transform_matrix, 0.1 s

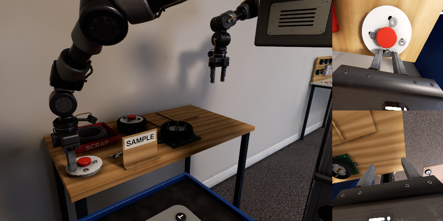R 440 -299 1066, 0 0 -100, -26 -96 0, 70. L 558 485 879, 0 0 -100, -95 31 0, 27. Base. Camera -46 770 1255, 59 -75 -30, -79 -62 1
right matrix: 0.965 -0.263 0.000 0.440 -0.263 -0.965 -0.001 -0.299 0.000 0.001 -1.000 1.066; gripper: 0.070
left matrix: -0.315 -0.949 -0.003 0.558 -0.949 0.315 -0.002 0.485 0.003 0.002 -1.000 0.879; gripper: 0.027
base: 0.000 0.000 0.000

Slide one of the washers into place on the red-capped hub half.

right matrix: 0.965 -0.263 0.000 0.440 -0.263 -0.965 0.000 -0.299 0.000 0.000 -1.000 1.066
left matrix: -0.314 -0.949 -0.001 0.558 -0.949 0.314 -0.002 0.485 0.002 0.000 -1.000 0.873
